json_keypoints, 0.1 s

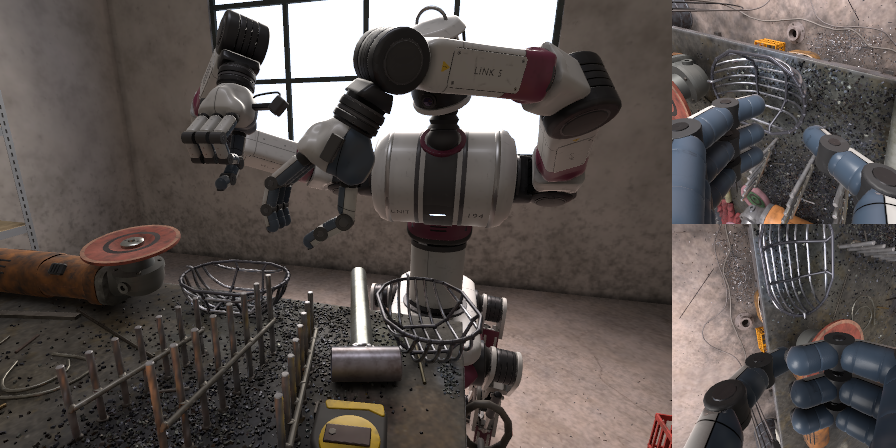R 662 -317 168, 42 0 -91, 91 0 42, 0, tips 0 0 145, 23 11 109, 0 12 108, -23 11 109. L 727 -167 121, 14 -48 -87, -1 87 -49, 30, tips 0 24 145, 23 -23 147, 0 -23 146, -23 -23 147. Camera 1177 22 266, -92 -28 -28, -28 96 -1
{"right": {"points": [611.4, -316.4, 277.4, 652.5, -316.6, 164.2, 670.7, -316.6, 172.6], "thumb": [0.0, -0.5, 145.3], "index": [23.0, 11.0, 108.6], "middle": [0.0, 11.6, 108.3], "ring": [-23.0, 11.0, 108.6]}, "left": {"points": [710.7, -109.0, 225.3, 726.7, -145.2, 109.4, 727.1, -188.5, 133.5], "thumb": [0.0, 24.2, 144.9], "index": [23.0, -23.2, 146.9], "middle": [0.0, -23.0, 146.1], "ring": [-23.0, -23.2, 146.6]}}

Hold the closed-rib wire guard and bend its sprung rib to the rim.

{"right": {"points": [611.3, -316.3, 277.3, 652.5, -316.5, 164.2, 670.7, -316.5, 172.5], "thumb": [0.0, -0.7, 145.2], "index": [23.0, 10.9, 108.6], "middle": [0.0, 11.5, 108.3], "ring": [-23.0, 10.9, 108.6]}, "left": {"points": [685.7, -91.0, 256.7, 701.2, -126.6, 140.3, 701.7, -170.9, 165.0], "thumb": [0.0, 25.1, 145.0], "index": [23.0, -23.2, 147.1], "middle": [0.0, -23.4, 146.1], "ring": [-23.0, -23.1, 146.6]}}
